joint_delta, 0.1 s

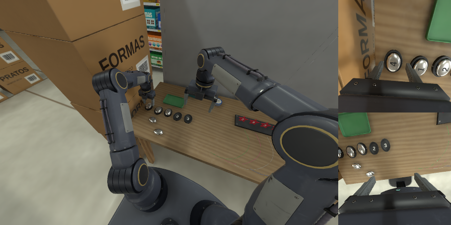R joints -45 40 -4 66 -12 88 44, 441 68 1105, 0 0 -100, 0 -100 0, 110. L joints 23 40 0 71 -21 62 -10, 532 434 883, 0 0 -100, 7 -100 0, 62. Torso joints 491. Camera 43 35 1501, 58 27 -77, 42 -91 0

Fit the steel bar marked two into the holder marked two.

L461474500522498517536500
